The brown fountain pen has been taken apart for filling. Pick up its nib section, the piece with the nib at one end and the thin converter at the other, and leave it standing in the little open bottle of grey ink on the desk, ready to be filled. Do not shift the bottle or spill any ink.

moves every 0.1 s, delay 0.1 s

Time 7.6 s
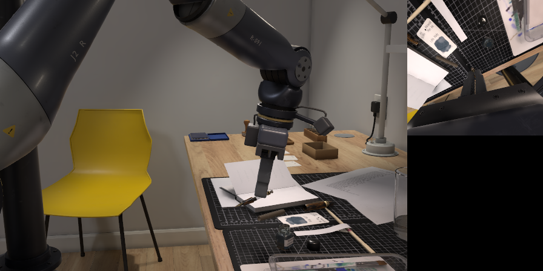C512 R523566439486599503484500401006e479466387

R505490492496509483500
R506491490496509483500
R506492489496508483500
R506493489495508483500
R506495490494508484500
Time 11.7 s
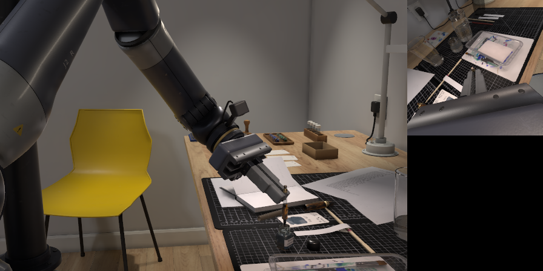C512 R531565426563558448436500423006e465470403

R500504499
R500504499
R500505499
R499505499
R499505499
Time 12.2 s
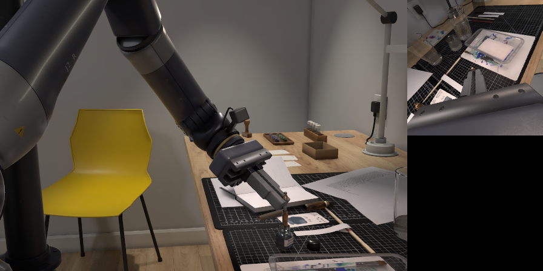C512 R531567426563558448436500423006e466472404

R500505499
R500505499
R500504499
R500504500
R500503500
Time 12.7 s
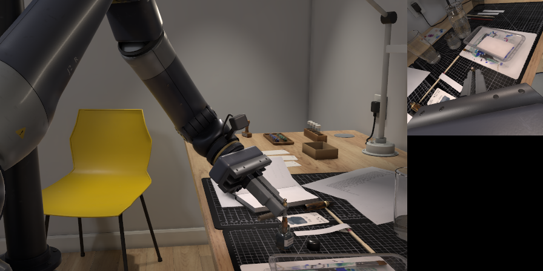C512 R531570426563558448436500423006e467474406

R500502499
R500502499
R500502499
R499501499
hold
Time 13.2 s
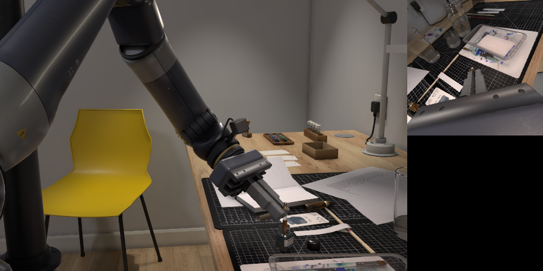C512 R531572426563558448436500423006e467475406

R500500499
hold
hold
hold
R500499499500500500514
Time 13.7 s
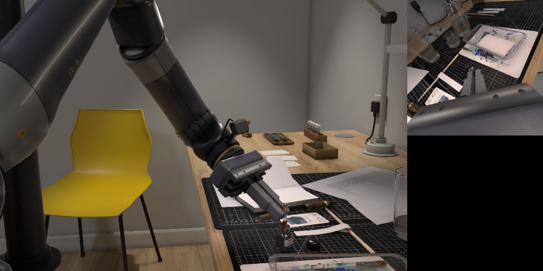C512 R531572426563558448436500423006e467475407

hold
hold
hold
R499498500500500500525
R497495501
